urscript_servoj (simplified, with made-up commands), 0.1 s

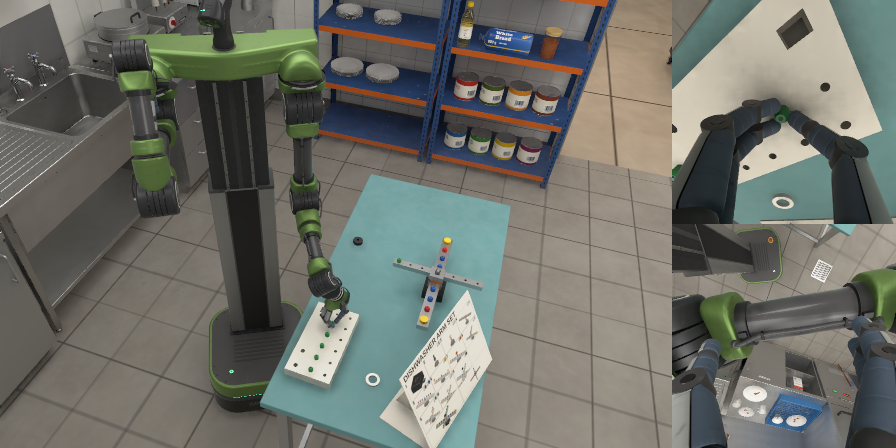R joints -4 81 128 -3 111 2, 253 -203 1658, 0 0 -100, 100 0 0, 126, tips 0 -75 146, 12 74 147, -12 74 147. L joints 3 -4 87 -33 -94 -72, 417 284 904, 4 -9 -99, -35 93 -10, 6, tips 0 12 145, 12 -12 147, -12 -10 146. Torso joints 844. Base. Camera 1565 55 2451, -72 14 -68, 16 99 3
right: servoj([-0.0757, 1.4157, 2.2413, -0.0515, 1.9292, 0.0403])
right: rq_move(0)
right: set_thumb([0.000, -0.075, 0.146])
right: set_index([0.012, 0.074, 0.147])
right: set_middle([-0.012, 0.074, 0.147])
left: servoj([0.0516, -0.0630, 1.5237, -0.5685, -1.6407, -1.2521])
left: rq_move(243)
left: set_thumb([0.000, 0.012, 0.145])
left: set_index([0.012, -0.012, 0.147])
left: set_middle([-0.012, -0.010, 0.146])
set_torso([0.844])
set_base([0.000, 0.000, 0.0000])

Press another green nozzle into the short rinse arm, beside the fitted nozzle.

left: rq_move(255)
left: set_thumb([0.000, -0.001, 0.139])
left: set_index([0.012, 0.000, 0.142])
left: set_middle([-0.012, -0.002, 0.142])
set_base([0.000, 0.000, -0.0001])
